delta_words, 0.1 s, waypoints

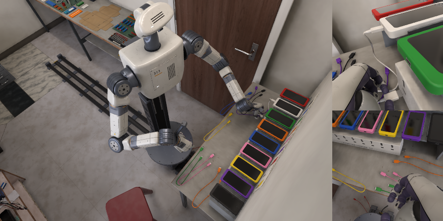R 1 1080 507, 6 74 67, 68 46 -57, 11, tips 17 29 107, 17 66 108, 6 43 74, -10 40 66, -22 39 60. L 511 1284 746, 34 90 -28, -66 2 -75, 4, tips 18 -33 106, 18 -59 108, 6 -45 65, -10 -42 58, -22 -41 53. Base. Camera 2104, -9 84 54, 99 10 0

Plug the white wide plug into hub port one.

R right 1 up 1 open 1t500500500i500501500m500500500l500500500 L right 5 up 1 near 5 tipaway 0 close 4t500497499i501504498m500500499r500500499l500500501 B500500500
